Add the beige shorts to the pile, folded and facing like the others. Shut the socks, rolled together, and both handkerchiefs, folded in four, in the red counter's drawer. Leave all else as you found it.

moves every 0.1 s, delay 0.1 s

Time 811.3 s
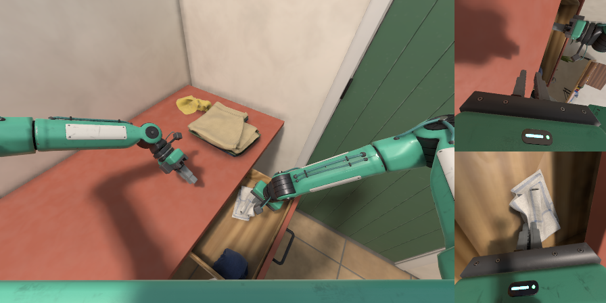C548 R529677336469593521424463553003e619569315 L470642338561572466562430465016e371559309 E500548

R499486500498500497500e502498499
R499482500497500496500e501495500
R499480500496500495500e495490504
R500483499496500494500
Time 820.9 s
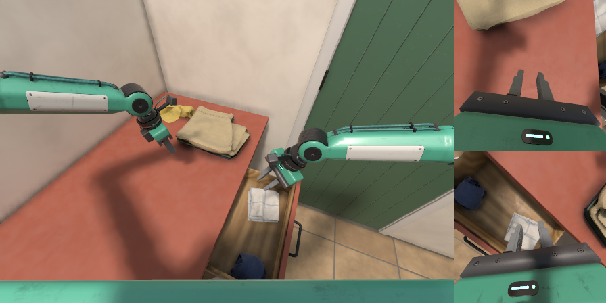C548 R530633331452588503458474587030e639557297 L450624362518598508558496419026e371534305 E500548

R491485501497513510500 L489497517511506508500e501502502
R491486501497513510500 L490497517512506508503e498508501
R490486501497513510500 L489498517512506508500
R490486501497513510503 L488498518512506508500
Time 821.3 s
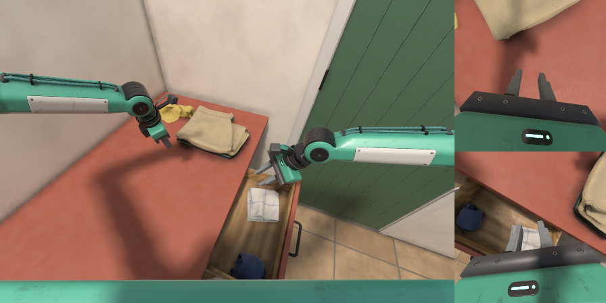C548 R526627332442581510480474594030e642559294 L445623370508597523549516415032e371534305 E500548

R490487501497513509500 L489497519512506508500
R490488502497513509500 L489497519511506508500e500505502
R489489502497513510500 L488497521511506507500
R488490502497513510500 L488498522512506507505
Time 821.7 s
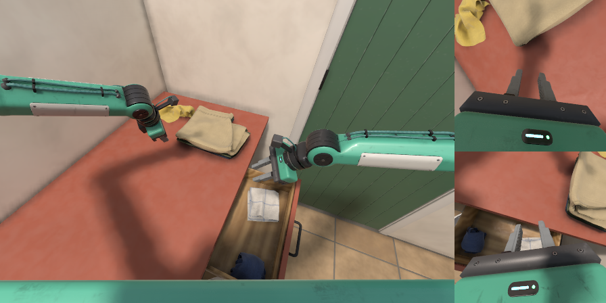C548 R521622333434572518502477597033e643560292 L440622379500592539538536415032e371535306 E500548

R488491502497513509500 L488500523511505507500
R487492502497513509500 L488502525510505507503
R485493502497513510500 L488507528510505507500
R483493503497513510500 L489511530509505506503
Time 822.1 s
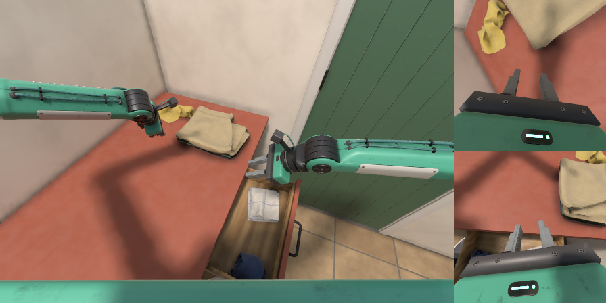C548 R516618335429564529524484596033e643566291 L435622389495584554527553419040e371537307 E500548

R482494503497513509500 L489515533509505506500
R482494503497512509500 L489516533509505506500
R483495502497511509500 L490516530508504505500e505528509
R486496501498510507500 L492513526507503504500e503530507
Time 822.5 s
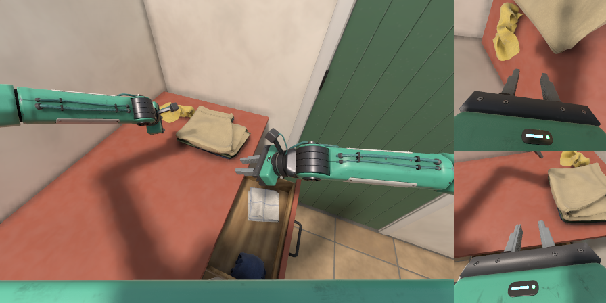C548 R510616336427556538541492591033e640578293 L431628402492577563516564425043e375543311 E500548

R489497501498507505500 L493510518506502503500e505519506
R493497500499505504500e493511504 L495506513505502502503e506510506
R497498499 L498502506
R499498499 L500499501
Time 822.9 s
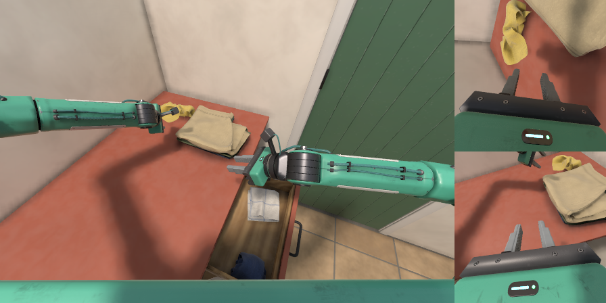C548 R504614337427551546553499585033e636586295 L428633412491570571509571430043e376551313 E500548

R500500499500500500500
hold
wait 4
R499499498 L499499498
hold
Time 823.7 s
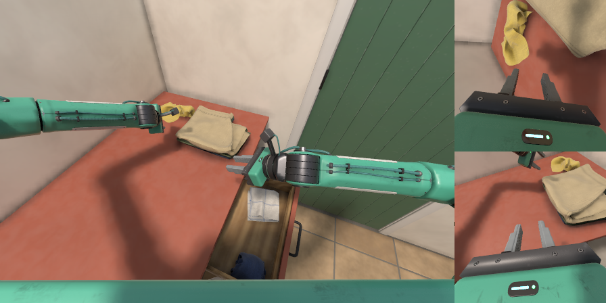C548 R504614337427550547554500584033e635586295 L427634413492569572509572431046e376552313 E500548

hold
hold
L501498500500501502500
L501498501500503504500
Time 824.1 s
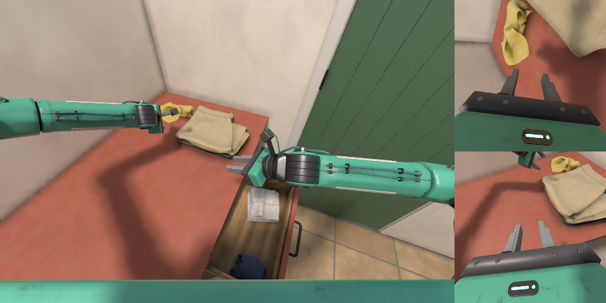C548 R504614337427550547554500584033e635586295 L427634413491569572508572431046e376552313 E500548

L501498502499506506500
L501498503499508507500
L502497504499509509500
L502497505499511511500e506501505
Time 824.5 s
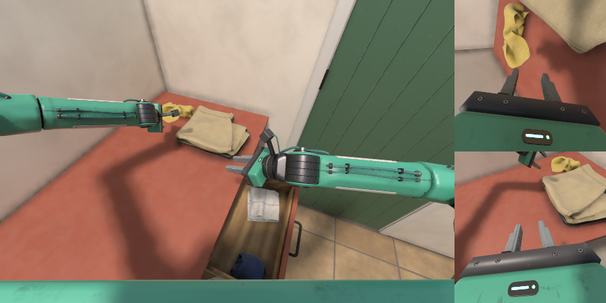C548 R504614337427550547554500584033e635586295 L427633414492569572497572430046e377550314 E500548

L502498506499512512500e505503504
L501499506499512512497e505503504
L503498506500512512500e505504504
L503497506500512511500e505504504
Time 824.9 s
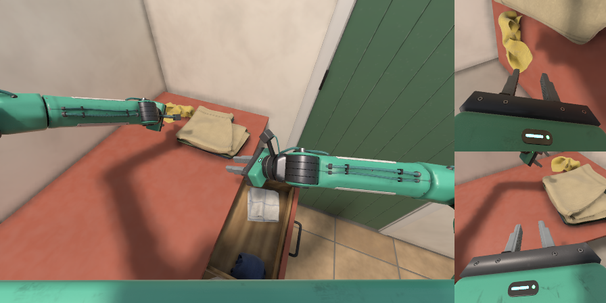C548 R504614337427550547554500584033e635587295 L428634418492569572470567432043e379551315 E500548

L503498507499511511500e508500505
L503498507499511512500e510499507
L504498507499512512500e508502506
L503499507499512511500e507503505
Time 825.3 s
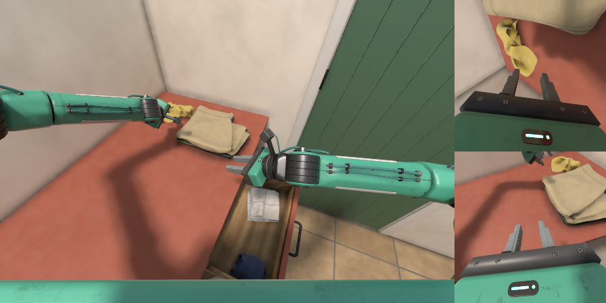C548 R503614337427550547554500584033e635587295 L429633421493568573448559439043e381551317 E500548

L503499507499512511500e509501506
L504498508499512512500e511499507
L505499508499512512500e511501507
L504499508500512512500e508507506
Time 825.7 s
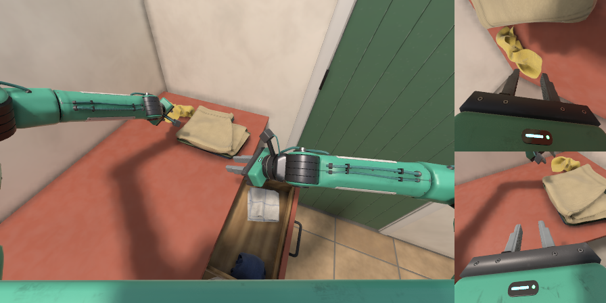C548 R504614337427550547554500584033e635586295 L431633425495569573428548449043e384550319 E500548

L504500508499512511500e509505506
L504500508499512511497e511503507
L505501508499511512497e512504507
L505502509499511512500e512506507
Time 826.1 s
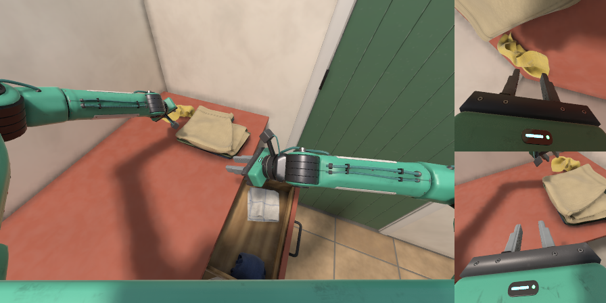C548 R504614337427550547554500584033e635586295 L433633429496569573413533463040e388551321 E500548

L505502510500512512500e511510507
L505503510500512511500
L505503510499512511500
L506502510499512511500e515506508
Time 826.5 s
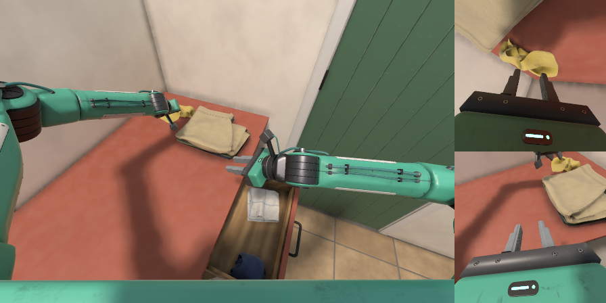C548 R504614337427550547554500584033e635586295 L435635434497569572404517479040e392554323 E500548

L505502508499510510500e511511506
L504503506499508508500e510510505
R500499499 L503501505500506506500e511504505
L502500503500504505500e509501503
